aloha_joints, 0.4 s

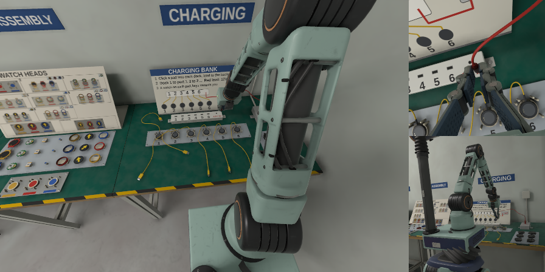R joints 9 26 4 117 14 8 -18, 589 -35 102, 49 2 -87, -1 -100 -3, 11. Torso joints 322. Base. Camera -6 127 650, 60 -7 -79, -11 -99 0
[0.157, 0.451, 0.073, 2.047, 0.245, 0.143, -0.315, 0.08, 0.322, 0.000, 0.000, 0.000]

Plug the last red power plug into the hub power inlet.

[0.258, 0.538, 0.242, 2.143, 0.230, -0.231, -0.337, 0.04, 0.322, 0.000, 0.000, 0.000]
